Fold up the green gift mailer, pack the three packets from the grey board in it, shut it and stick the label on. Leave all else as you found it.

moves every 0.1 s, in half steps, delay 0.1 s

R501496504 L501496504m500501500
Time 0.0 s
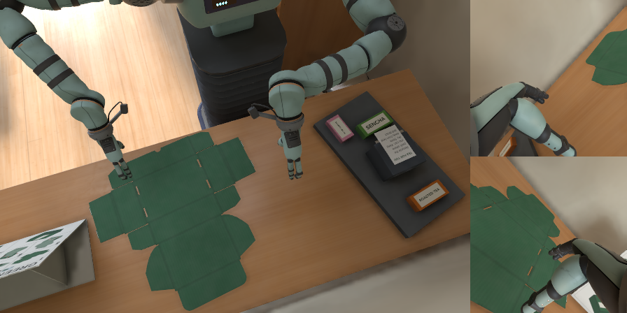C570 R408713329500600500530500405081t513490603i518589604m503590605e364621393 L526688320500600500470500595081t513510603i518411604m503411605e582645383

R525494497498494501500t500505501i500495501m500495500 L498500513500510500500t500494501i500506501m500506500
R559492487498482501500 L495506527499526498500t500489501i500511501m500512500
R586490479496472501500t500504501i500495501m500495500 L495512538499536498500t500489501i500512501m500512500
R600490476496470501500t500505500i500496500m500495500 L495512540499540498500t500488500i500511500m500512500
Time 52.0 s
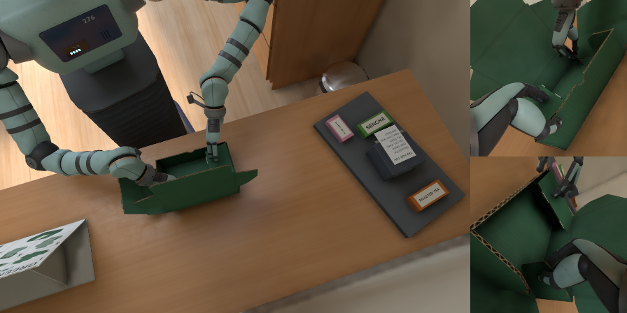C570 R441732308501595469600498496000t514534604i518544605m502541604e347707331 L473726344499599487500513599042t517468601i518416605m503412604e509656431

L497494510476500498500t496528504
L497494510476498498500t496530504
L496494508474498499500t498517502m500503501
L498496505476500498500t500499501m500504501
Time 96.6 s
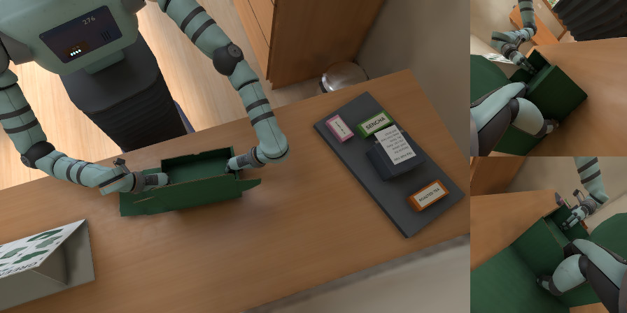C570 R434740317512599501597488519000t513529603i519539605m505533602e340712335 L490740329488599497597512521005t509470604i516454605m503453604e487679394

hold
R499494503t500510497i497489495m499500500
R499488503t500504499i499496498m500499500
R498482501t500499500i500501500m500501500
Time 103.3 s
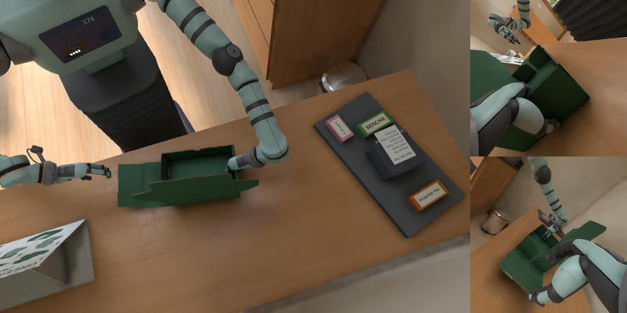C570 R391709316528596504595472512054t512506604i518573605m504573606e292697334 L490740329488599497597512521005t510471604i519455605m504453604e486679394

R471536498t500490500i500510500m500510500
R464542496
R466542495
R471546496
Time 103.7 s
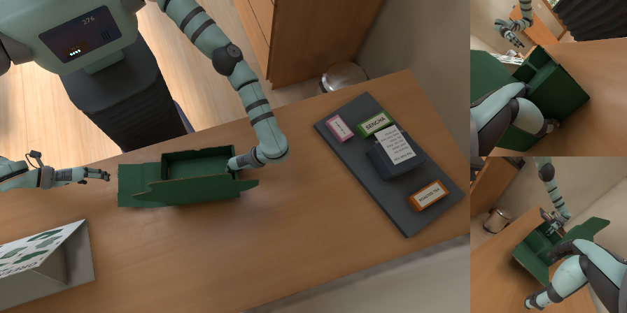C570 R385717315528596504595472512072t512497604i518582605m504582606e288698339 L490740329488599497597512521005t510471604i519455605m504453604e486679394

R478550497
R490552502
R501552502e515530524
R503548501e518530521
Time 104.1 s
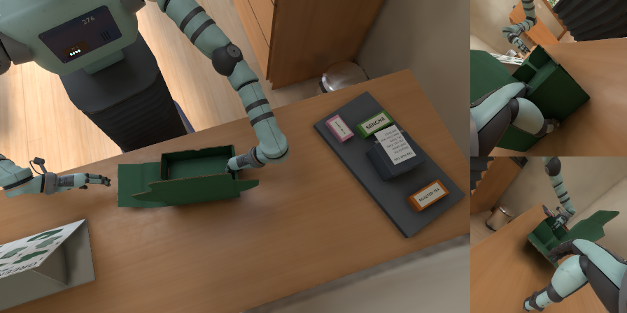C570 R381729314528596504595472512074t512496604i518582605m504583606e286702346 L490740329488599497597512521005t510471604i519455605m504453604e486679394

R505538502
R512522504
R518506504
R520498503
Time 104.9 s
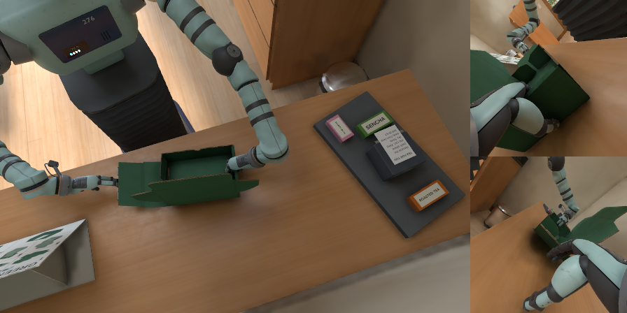C570 R387735315531595504594469512074t512496604i518582605m504582606e292709348 L490740329488599497597512521005t510471604i517455605m504453604e486679394

R527460505
R534456507
R541456506501500502500
R547460511499500504500
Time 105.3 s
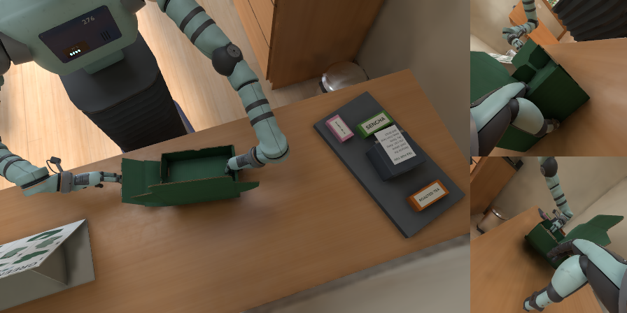C570 R394727316534594504593466512074t512496604i518582605m504582606e295708345 L490740329488599497597512521005t510471604i517455605m504453604e486679394

R552464513m499501499e545500466
R560468512e557506469
R570472511501500502500e564504466
R576478510499500504500m500501500e574500462
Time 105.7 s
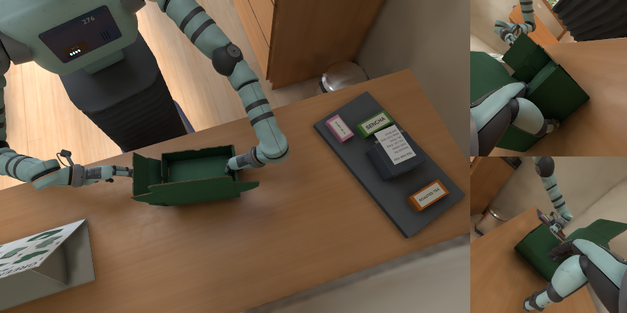C570 R406720318532595504594468512074t512496604i518582605m503583605e304708337 L490740329488599497597512521005t510471604i517455605m504453604e486679394

R579482512498500507500e581496464
R576486510497500510500e583490465
R574486509498500513500e582484468
R568490511499500515500
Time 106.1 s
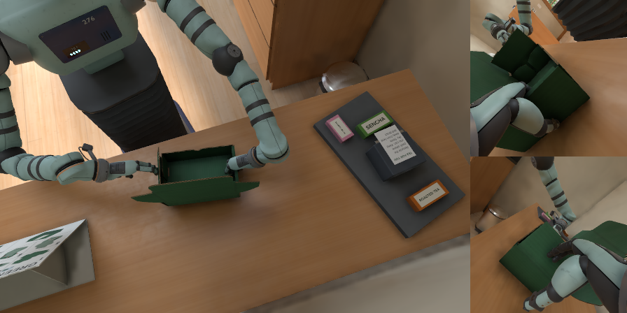C570 R423717320525597503596474512074t512496604i518582605m503583605e321707329 L490740329488599497597512521005t510471604i517455605m504453604e487679394

R562498511497500516500i500501500
R546514509497502516500i500503500
R527526505498502518500
R512532504497500516500
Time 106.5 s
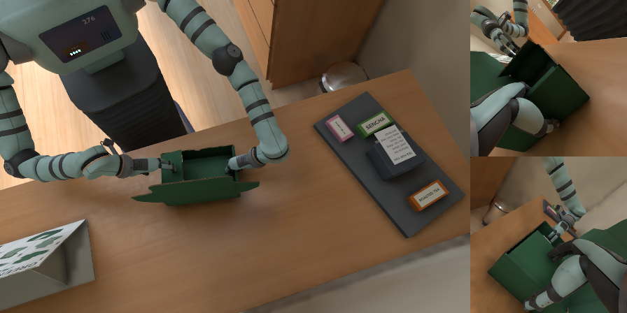C570 R434719322513599502598487512074t512496604i518583605m503582605e337703325 L490740329488599497597512521005t510471604i517455605m504453604e486679394

R505534502498500513500
R499532503499500509500i500499500m501502501
R496526499498500507500
R496514499
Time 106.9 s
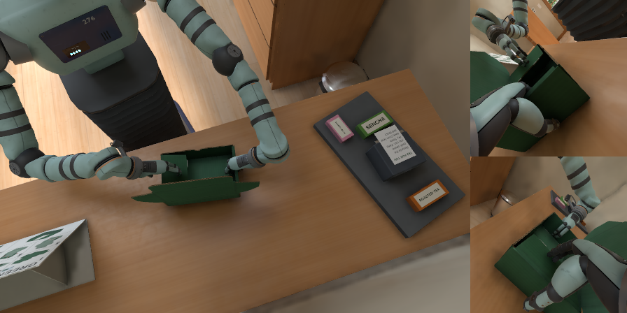C570 R435726322504600500599496512075t512496604i518584605m503584605e341702325 L490740329488599497597512521005t510471604i517455605m504453604e486679394

R498504501
Rm500499500
Ri499499500
Rt500503500i499497500m500498500
Rt500506500i500495500m500496500
R501498502i500495500
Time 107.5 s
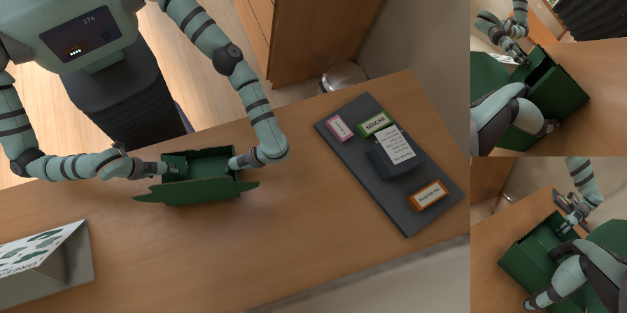C570 R435727322503600500599497512075t512496604i518583605m504584605e341703325 L490740329488599497597512521005t510471604i517455605m504453604e486679394

R503498501t500505500i500495500m500495500
R503498503t500505500i500494500m500495500
R505498502t500505500i500494500m500495500
R505498502t500505500i500494500m500495500
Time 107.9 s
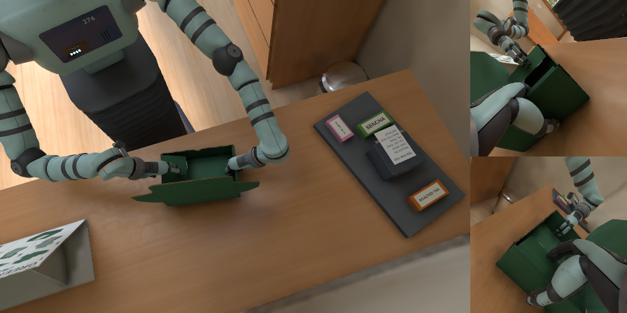C570 R436727322503600500599497512064t513503604i518578605m504581605e341703325 L490740329488599497597512521005t510471604i517455605m504453604e486679394

R504498501t500505500i500494500m500495500
R504498501t500505500i500493500m500495500
R505498502t500504500i500494500m500495500
R503498503t500504500i500494500m500495500
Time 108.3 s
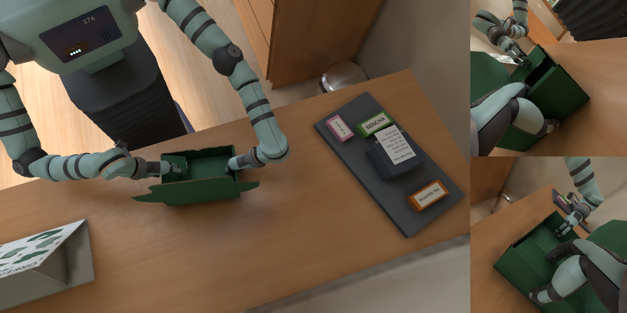C570 R437727322503600500599497512053t513509604i518573605m504576605e343702325 L490740329488599497597512521005t510471604i517455605m504453604e486679394

R503500501t500504500i500494500m500495500
R503504501m500495500
R498512501501500496500t500499500i500495500m500495500
R492520501500500494500i500495500m500495500
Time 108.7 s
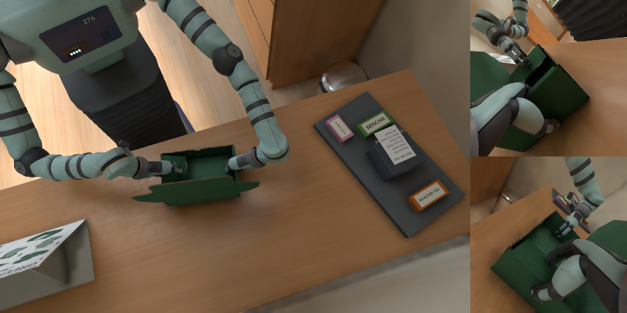C570 R438728323503600500599497512045t513512604i518568605m504571605e344702325 L490740329488599497597512521005t510471604i517455605m504453604e486679394

R489522500501500496500t500501500i500500501m499500500
R489524500501500496500t500507500i500497500m500499500
R491524499500500494500
R492522501500500494500t500507499i500495499m500498499e488520519
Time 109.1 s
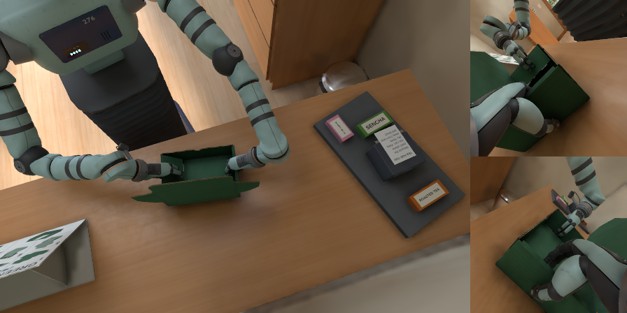C570 R437732322507600501599493512042t513513605i518567606m503568605e341706328 L490740329488599497597512521005t510471604i517455605m504453604e486679394

R492518501500500494500t500505499i500494499m500497499
R489516500501500496500t500504499i500494500m500496500
R489510500501500496500t500503500
R492506501t500504500i500494500m500497500
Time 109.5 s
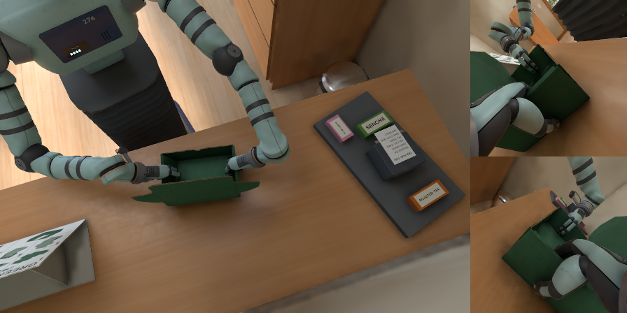C570 R436737322512599501599488512031t513520604i518563605m504565605e338709331 L490740329488599497597512521005t510471604i517455605m504453604e486679394

R492500501t501506499i500493499m500497499
R491498499t501507499i500492499m500496500
R490498497501500502500t500507498i500491498m500496499
R492498496499500504500t500506498i500489498m500495499
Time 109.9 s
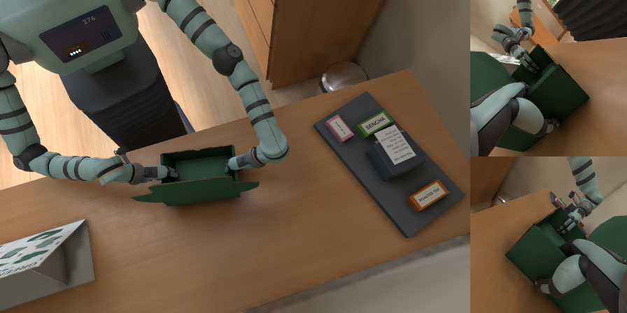C570 R434737322513599501598487512025t513525603i518562605m504563605e336710332 L490740329488599497597512521005t510470604i517454605m504453604e486679394

R495498498500500506500i499488498 Lt504486495i500512494
R496498499500500506500t500506498i499487497m500494499
R497496499498500507500t501507498i499487497
R497496499498500507500t501509498i500486497m500494499
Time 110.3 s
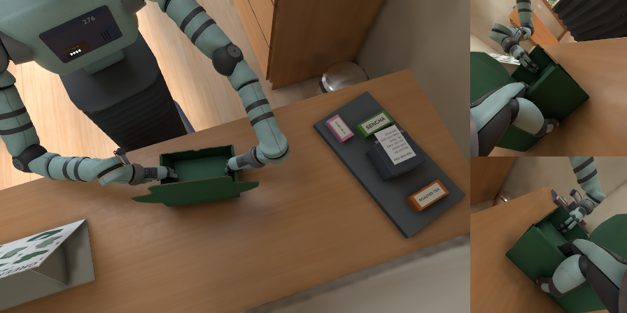C570 R434737322510599501599490512022t513527603i518561605m504562605e336709331 L490740329488599497597512521004t510470604i518454605m504452604e486679394

R496498501498500507500m500494499 L499498504
R496500501498500507500t501511497i499486497
R496502501500500506500t501512496i499485496m500493498
R496506501499500504500t502513495i499484496
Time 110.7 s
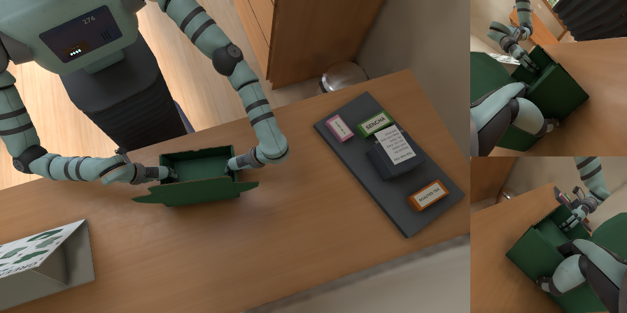C570 R434737322505600500599495512021t513527603i518560605m504561605e338707329 L490740329488599497597512521004t510469604i519454605m504452604e486679394

Rt502514495m500492498
Rt502515494i500483495
Rt502516494
Rt502517493i499482495
Rt502518493i499482495m500492498
R496504499499500504500t503519492i499481494
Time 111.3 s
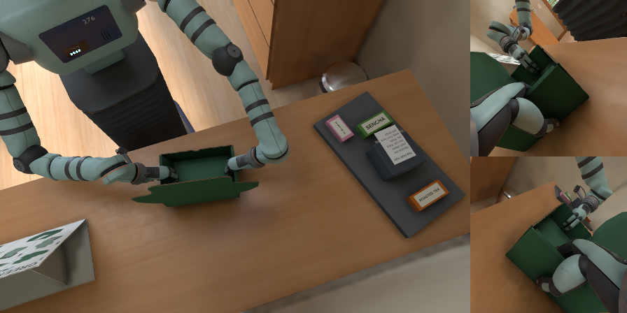C570 R434737322504600500599496512020t513527603i518560605m503561605e339707329 L490740329488599497597512521004t510470604i519454605m504452604e486679394

R496502499t503520492i500480494m500491497
R496500501499500504500
R496498501499500504500
R496496501499500504500
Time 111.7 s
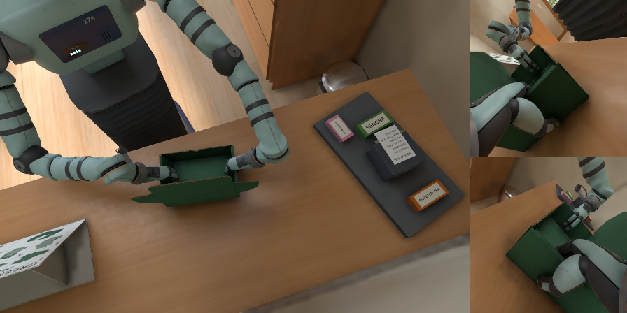C570 R434737322503600500599497512020t513527603i518559605m503560604e339707329 L490740329488599497597512521004t510469604i519454605m504452604e486679394

R496494499499500504500t503521491 Lt504488496i498513494m500508496
R496492499499500504500
hold
R496496501
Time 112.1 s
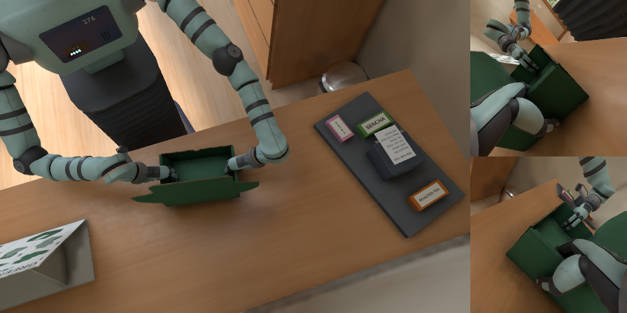C570 R434736322501600500599499512019t514528603i519559605m503560604e340706328 L490740329488599497597513521004t510470604i519454605m503452604e486679394

hold
hold
hold
hold
